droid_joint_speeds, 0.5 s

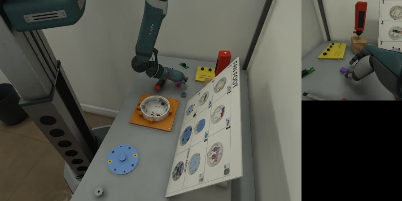R joints 7 94 105 -74 52, 510 -20 34, 51 42 -75, 69 -72 7, 16, tips 16 25 124, 16 68 125, 6 44 74. Torso joints 856. Base. Camera 248 -704 632, 11 69 -71, 98 -21 -5

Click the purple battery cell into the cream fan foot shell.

[0.00, 0.13, -0.15, 0.01, 0.17, 0.90, 0.000, 0.008, 0.000, -0.001, -0.009, 0.000, 0.000, 0.000, 0.000, 0.000, 0.000, 0.000, 0.000]
